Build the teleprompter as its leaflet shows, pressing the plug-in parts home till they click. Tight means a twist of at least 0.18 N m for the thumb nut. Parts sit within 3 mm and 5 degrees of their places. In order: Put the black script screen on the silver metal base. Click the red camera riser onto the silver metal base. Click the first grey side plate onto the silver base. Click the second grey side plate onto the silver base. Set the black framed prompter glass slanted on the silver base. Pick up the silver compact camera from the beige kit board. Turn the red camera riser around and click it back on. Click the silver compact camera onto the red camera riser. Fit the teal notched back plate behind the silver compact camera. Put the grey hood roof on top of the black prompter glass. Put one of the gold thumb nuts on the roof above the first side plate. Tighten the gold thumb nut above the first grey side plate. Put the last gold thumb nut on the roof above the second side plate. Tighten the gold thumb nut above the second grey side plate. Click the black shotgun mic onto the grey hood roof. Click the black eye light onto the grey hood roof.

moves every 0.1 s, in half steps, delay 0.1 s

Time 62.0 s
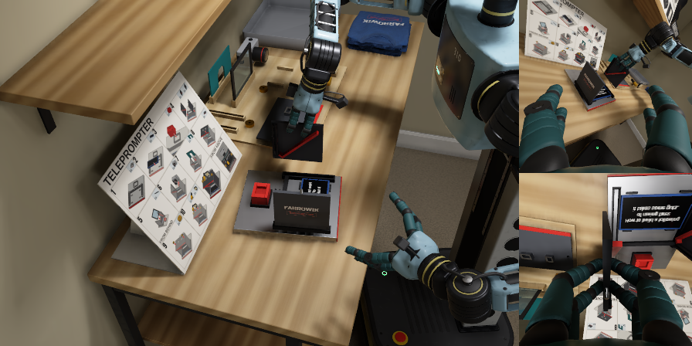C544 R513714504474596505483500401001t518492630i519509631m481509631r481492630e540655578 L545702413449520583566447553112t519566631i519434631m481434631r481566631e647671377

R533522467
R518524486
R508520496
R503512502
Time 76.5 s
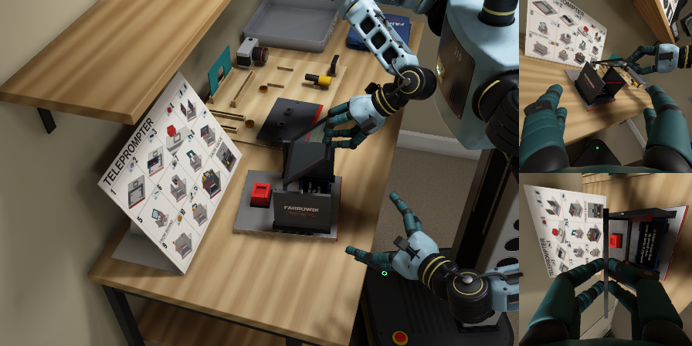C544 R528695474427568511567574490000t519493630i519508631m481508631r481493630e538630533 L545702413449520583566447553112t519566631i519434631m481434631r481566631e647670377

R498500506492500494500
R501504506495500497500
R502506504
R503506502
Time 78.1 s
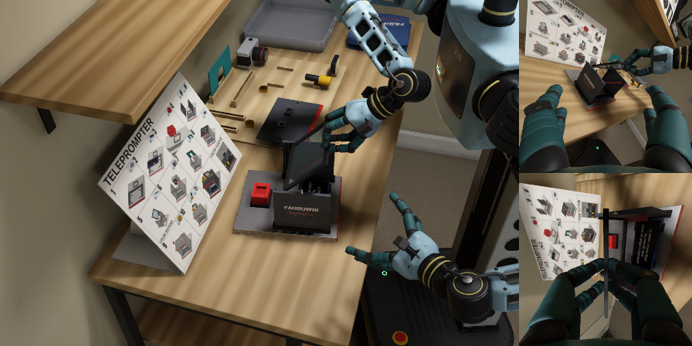C544 R527698475430571511570570489000t519493630i519508631m481508631r481493630e538632534 L545702413449520583566447553112t519566631i519434631m481434631r481566631e647670377

hold
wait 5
R502516504
R502534504
R503546502
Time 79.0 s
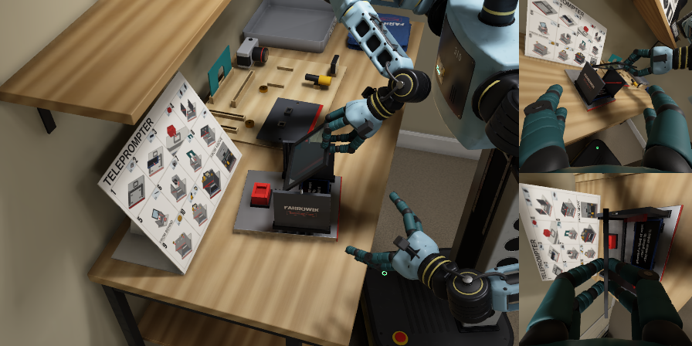C544 R527699475431571511570570489000t519493630i519508631m481508631r481493630e537632534 L545702413449520583566447553112t519566631i519434631m481434631r481566631e647670377

R502548501
R503550502
R503550502
R503550502500500500500
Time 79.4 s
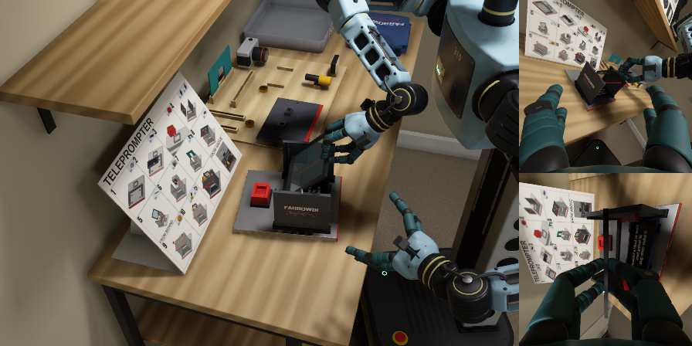C544 R527708475430571511570570489000t519493630i519508631m481508631r481493630e537636531 L545702413449520583566447553112t519566631i519434631m481434631r481566631e647670377

R503548502
R503550502
R503546502t500526483m500460466
R503534502
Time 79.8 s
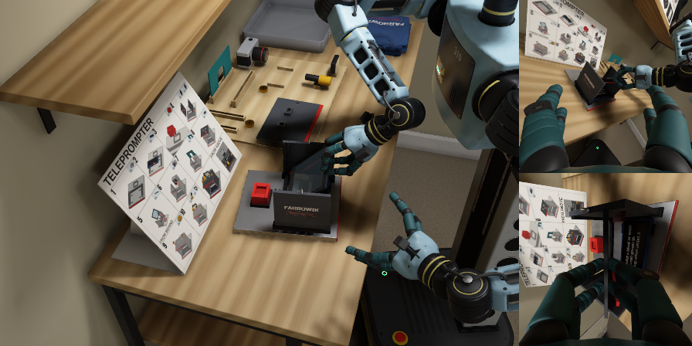C544 R527717475430571511570571489000t519493630i519508631m481508631r481493630e536641529 L545702413449520583566447553112t519566631i519434631m481434631r481566631e647670377

R502518501
R502508501
hold
hold
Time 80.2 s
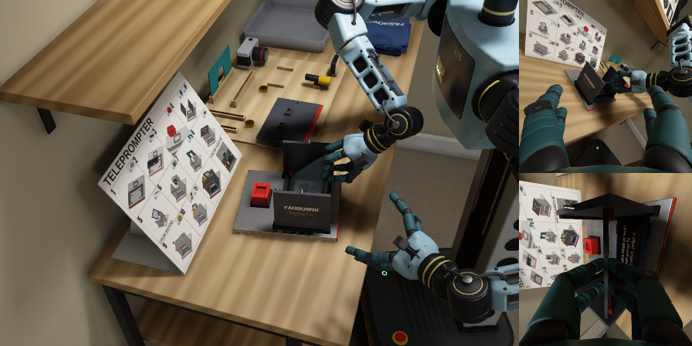C544 R527722475431571511570570489000t519493631i519508631m481508631r481493630e536644527 L545702413449520583566447553112t519566631i519434631m481434631r481566631e647670377

hold
Rt500514493i500476486m500477487r500522487
R503498502t500500501i500500501m500501500r500501500
Rt500498500i500502500m500502500r500498500
Rt500496500i500504500m500504500r500496500
Rt500490499i500510499m500510500r500490500
Rt500475499i500523499m500523499r500475499
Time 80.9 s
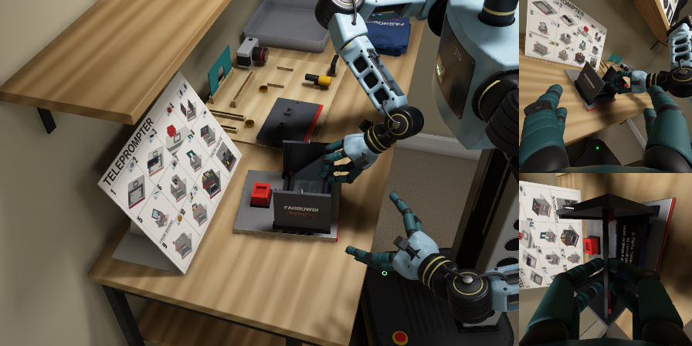C544 R528722475431571511570570489004t519491631i519511632m481511631r481490631e536644527 L545702413449520583566447553112t519566631i519434631m481434631r481566631e647670377

Rt500468500i500531500m500531500r500468500
Rt500464500i500537500m500537500r500463500
Rt500467500i500536500m500535500r500465500
Rm500525499r500474499
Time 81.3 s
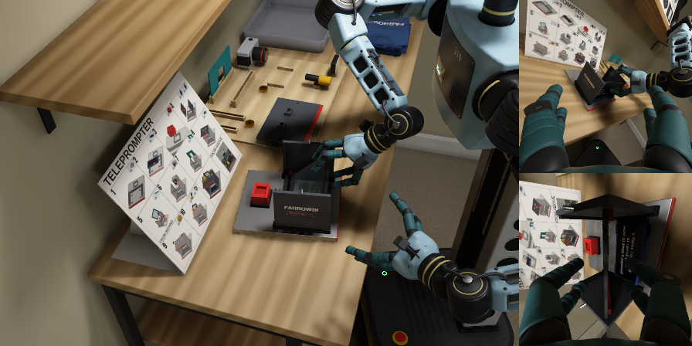C544 R528722475431571511570570489066t519458632i519540632m481540632r481461632e536644527 L545702413449520583566447553112t519566631i519434631m481434631r481566631e647670377

Rt500488499r500485499
Rm500506499
Rt500499500
hold
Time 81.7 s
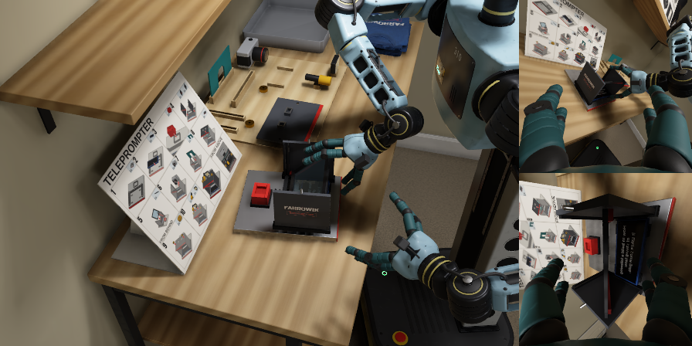C544 R528722475431571511570570489112t519435631i519565631m481565631r481435631e536644527 L545702413449520583566447553112t519566631i519434631m481434631r481566631e647670377

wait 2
R507492500
R517484500
R528470498
R538458498499502502500
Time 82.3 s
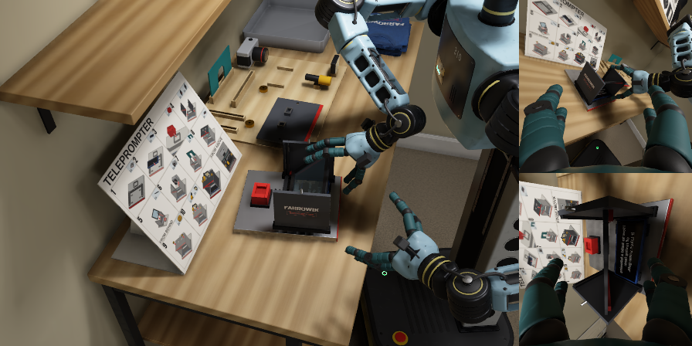C544 R529720474431571511570570489112t519435631i519565631m481565631r481435631e537644527 L545702413449520583566447553112t519566631i519434631m481434631r481566631e647670377

R530448506492510501500
R507444522480522503500
R481442538469534505500e491474555
R461442551461544507500
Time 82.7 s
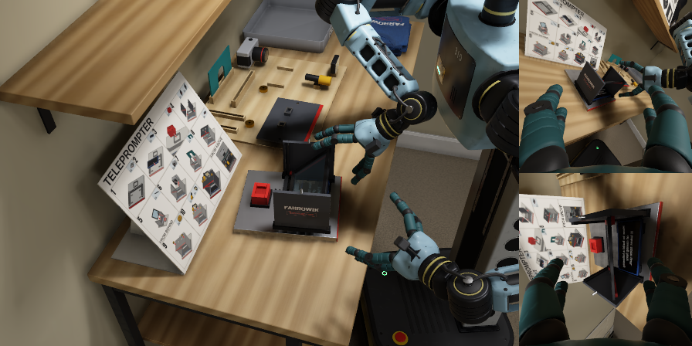C544 R533713475431571511569570482112t519435631i519565631m481565631r481435631e537641529 L546702413449520584566447553112t519566631i519434631m481434631r481566631e647670377

R453442555457548509500
R453446555457548509500
R454452554460546508500
R456458555460544508500
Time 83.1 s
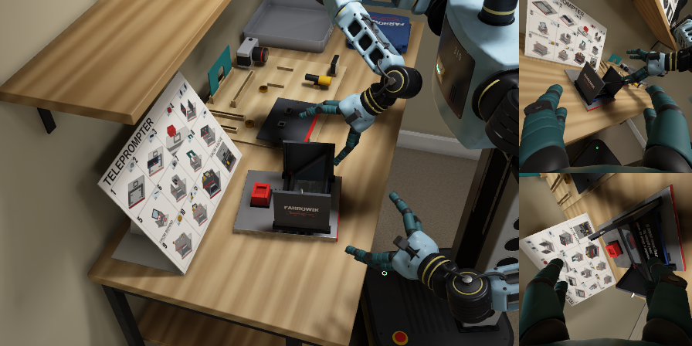C544 R525702485431571512554562443112t519435631i519565631m481565631r481435631e535637543 L545702413449520584566447553112t519566631i519434631m481434631r481566631e647670376

R455464559460546508500
R455470564457546509500
R451478568457548509500
R451484573454550509500
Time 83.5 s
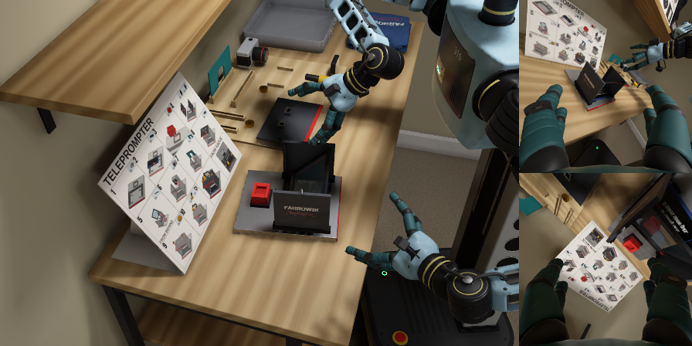C544 R517696494431572513535548420112t519435631i519565631m481565631r481435631e536637558 L545702413449520583566447553112t519566631i519434631m481434631r481566631e647670377

R449490579453554511500
R447494585450556511500
R445498588450556511500e538524591
R444504593450558511500e543526587
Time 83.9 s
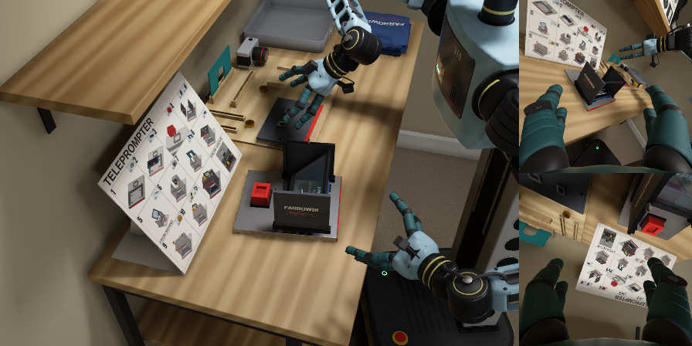C544 R506694509432572514499519402112t519435631i519565631m481565631r481435631e540641575 L545702413449520583566447553112t519566631i519434631m481434631r481566631e647670377

R445508594450558511500e546528577
R451512590452556512500e548530574
R455514588453552511500e552528569
R460514587455550512500
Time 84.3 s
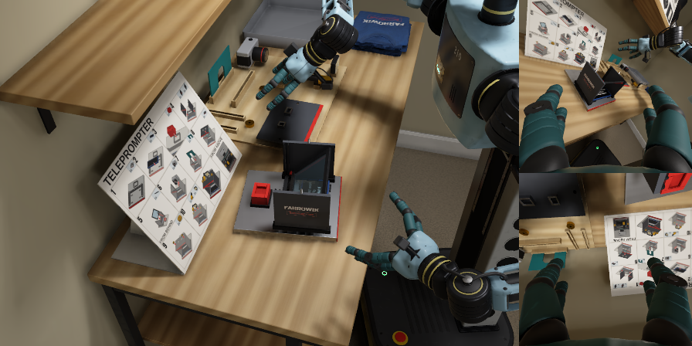C544 R497696525433572516465488407112t519435631i519565631m481565631r481435631e548646590 L545702413449520583566447553112t519566631i519434631m481434631r481566631e647670377

R465516588455550512500
R467516587455552512500
R472518588455552512500
R476520589456552510500
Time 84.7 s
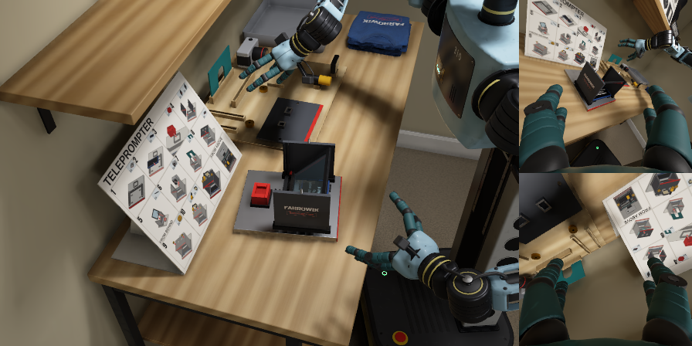C544 R490699541433572517440461430112t519435631i519565631m481565631r481435631e557651600 L546702413449520583566447553112t519566631i519434631m481434631r481566631e647670377

R481520589456550513500
R482520590456550513500
R487524591456550513500
R491524592456552513500
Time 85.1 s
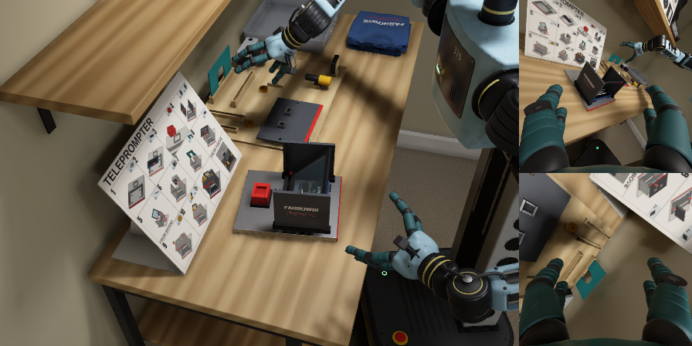C544 R486702557433572518427441465112t519435631i519565631m481565631r481435631e567654607 L545702413449520584566447553112t519566631i519434631m481434631r481566631e647670376

R495526593456552513500
R500526593456552513500
R502526594456552513500
R503528596456550513500
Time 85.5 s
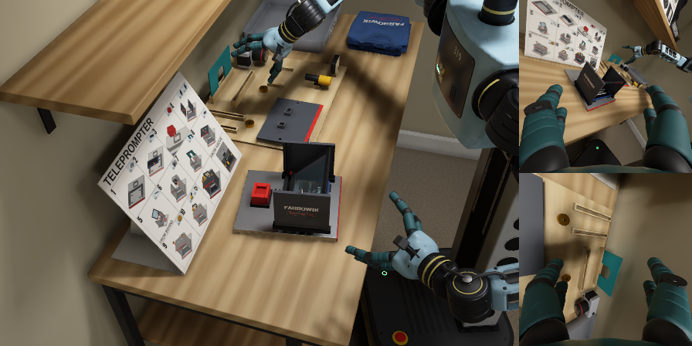C544 R485707573433572519428431507112t519435631i519565631m481565631r481435631e577656611 L545702413449520583566447553112t519566631i519434631m481434631r481566631e647670376

R503528596456550513500
R504528594456552513500
R504528594456552513500
R504528594456552513500
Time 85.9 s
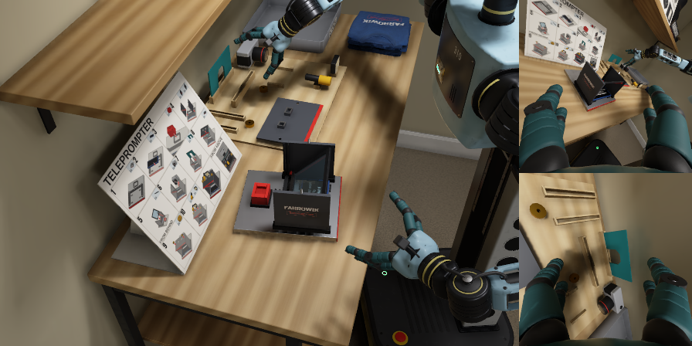C544 R485713590434572521442433547112t519435631i519565631m481565631r481435631e586656614 L545702413449520583566447553112t519566631i519434631m481434631r481566631e647670376

R504528594455552515500
R504528594456552513500
R503528593456552513500
R503528593456552513500
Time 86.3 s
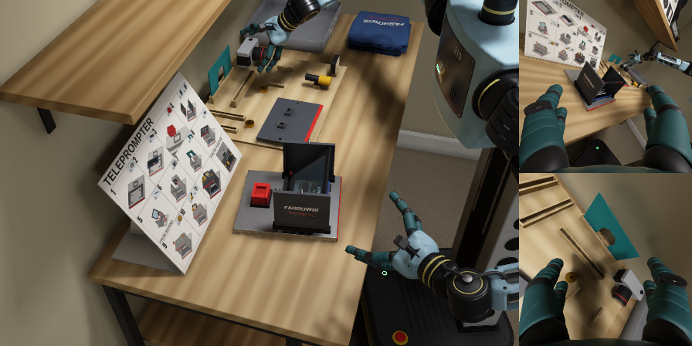C544 R485718607435573522467447578112t519435631i519565631m481565631r481435631e591656615 L546702413449520583566447553112t519566631i519434631m481434631r481566631e647670376

R504526594458552514500
R504526594458550514500
R503528596456552513500
R502528597455554515500
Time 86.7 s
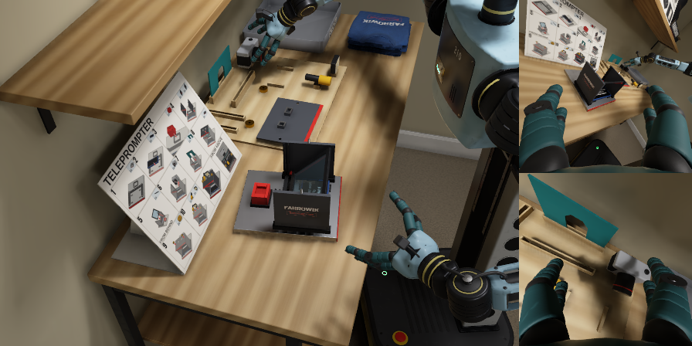C544 R486723624436574522498470595112t519435631i519565631m481565631r481435631e592656615 L545702413449520583566447553112t519566631i519434631m481434631r481566631e647670376

R504528591458550514500
R505526580465544512500
R504524557474532509500
R502518531485518504500
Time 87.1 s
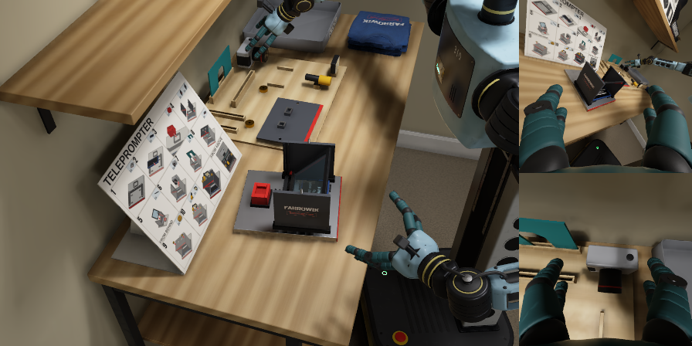C544 R486729639437574522528496596112t519435631i519565631m481565631r481435631e590657615 L545702413449520583566447553112t519566631i519434631m481434631r481566631e647670376

R501512513
hold
hold
hold
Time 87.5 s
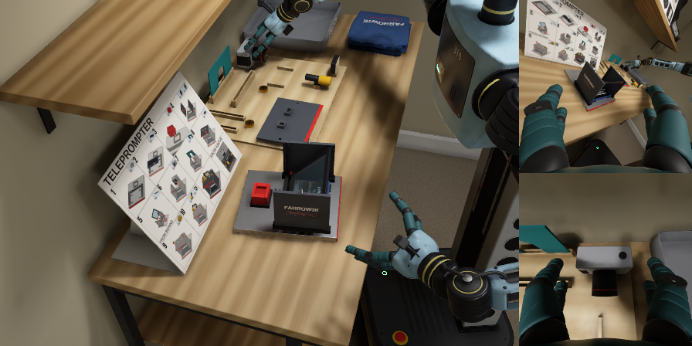C544 R486731642437575522533501594112t519435631i519565631m481565631r481435631e588658614 L545702413449520583566447553112t519566631i519434631m481434631r481566631e647670376

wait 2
R502498497
hold
R502498497
hold
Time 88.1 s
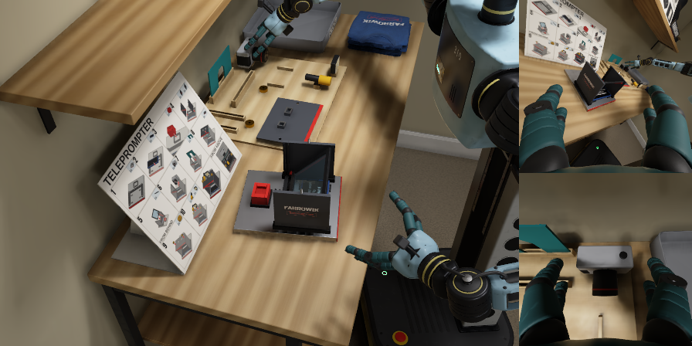C544 R486731642437575522533500594112t519435631i519565631m481565631r481435631e588658614 L545702413449520583566447553112t519566631i519434631m481434631r481566631e647670376

R501498498
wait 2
R492508501502500501500
R482518504
R473530507
R467536511
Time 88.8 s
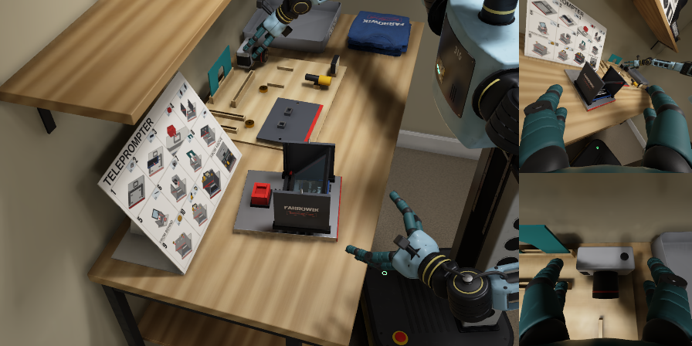C544 R485732642437574522533500594112t519435631i519565631m481565631r481435631e587659614 L546702413449520583566447553112t519566631i519434631m481434631r481566631e647670376

R467536511
R474530509
R483520507
R489512505
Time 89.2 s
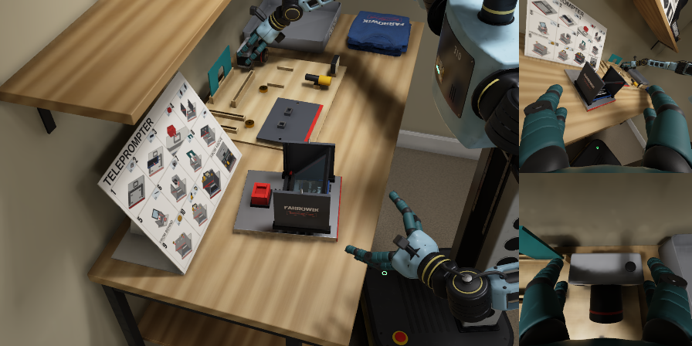C544 R479738643437574522533500594112t519435631i519565631m481565631r481435631e579663611 L545702413449520583566447553112t519566631i519434631m481434631r481566631e647670376

R496508502
R499502502
hold
hold
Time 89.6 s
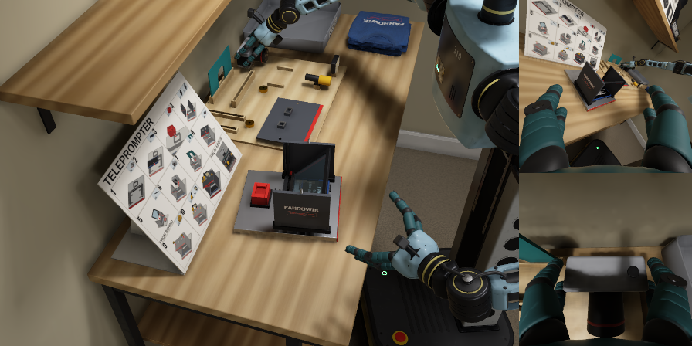C544 R477741644437574522533500594112t519435631i519565631m481565631r481435631e576665610 L545702413449520583566447553112t519566631i519434631m481434631r481566631e647670376

hold
Rt500505500i500495500m500495500r500505500
hold
Rt500504500m500495500r500505500
Rt500504500i500496500m500495500r500505500
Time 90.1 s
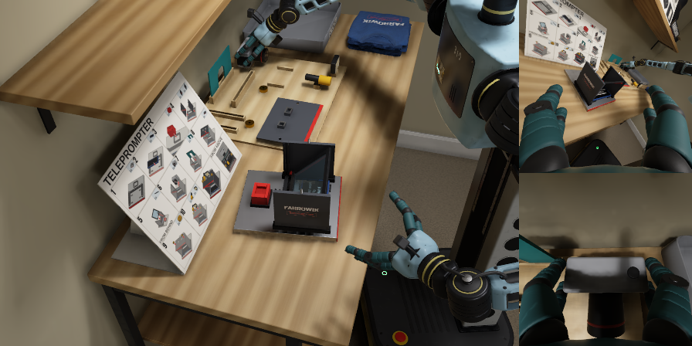C544 R477741644437574522533500594106t519439631i519561631m481562631r481438631e576665610 L545702413449520583566447553112t519566631i519434631m481434631r481566631e647670376

Rt500504500i500496500m500495500r500505500
Rt500504500i500496500m500498500r500505500
Rt500505501i500491502m500490502r500509502
Rt500519502i500470502m500468502r500530502
Rt500532501i500450497m500448496r500550497
Rt500536499i500444493m500444492r500556493
R501488498
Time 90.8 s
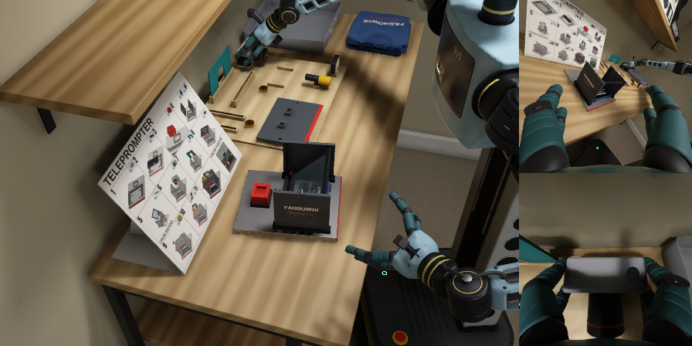C544 R477741644437574522533500594094t519445632i519556632m481555632r481445632e576665610 L545702413449520583566447553112t519566631i519434631m481434631r481566631e647670376

R501470498
R502454497
R503444492
R503446472
